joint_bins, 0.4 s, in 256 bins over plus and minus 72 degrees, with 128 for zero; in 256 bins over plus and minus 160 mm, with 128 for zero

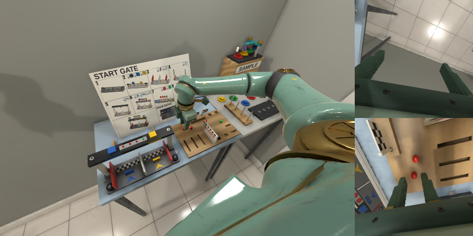R joints 75 60 -81 110 -136 99 119, 453 -300 49, 0 0 -100, -99 17 0, 29. L joints 141 58 -128 105 -102 100 -172, 474 338 249, 0 0 -100, 0 100 0, 110. Torso joints 277. Base. Camera 155 -46 530, 54 -39 -74, -58 -81 0

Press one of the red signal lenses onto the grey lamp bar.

127 127 125 126 128 123 130 67 127 128 128 128 128 127 128 255 130 128 128 128
